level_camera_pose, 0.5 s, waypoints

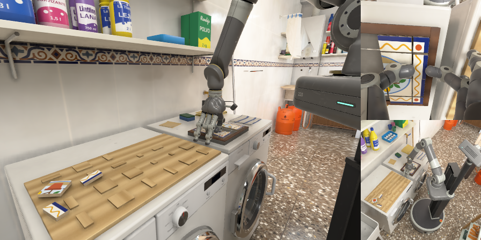R 152 290 810, 0 100 0, -66 0 -75, 19, tips 0 -24 158, 30 97 176, 0 19 160, -30 98 175. Base. Camera 324, 0 27 96, 100 1 0
R538573453500600500434500425019t500500500i500500500m500500500r500500500 B500500500

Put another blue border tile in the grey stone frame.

R538573453500600500434500425024t500497500m500503500
